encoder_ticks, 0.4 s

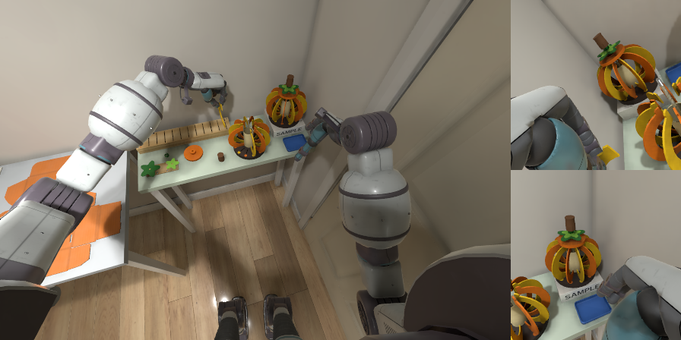R joints 10 13 1 133 15 -93 49, 538 -196 211, 12 46 -88, 88 -46 -12, 119, tips 21 -14 152, 30 130 154, 6 130 155. L joints 51 31 -40 88 61 -58 -28, 778 99 175, 19 -7 -98, -54 83 -16, 0, tips 21 -51 153, 25 -68 155, 9 -54 79. Torso joints 554. Base. Camera 117 -4 757, 51 -3 -86, -6 -100 0
2165,2194,2055,3565,2224,992,2608,119,21,-14,152,30,130,154,6,130,155,2626,2402,1590,3050,2743,1392,1731,0,21,-51,153,25,-68,155,9,-54,79,554,0,0,2048

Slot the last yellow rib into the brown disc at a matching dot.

2165,2195,2055,3565,2223,992,2608,119,21,-14,152,30,130,154,6,130,155,2524,2415,1634,3253,2387,1298,2189,0,23,-67,146,28,-52,149,9,-56,78,554,0,0,2048
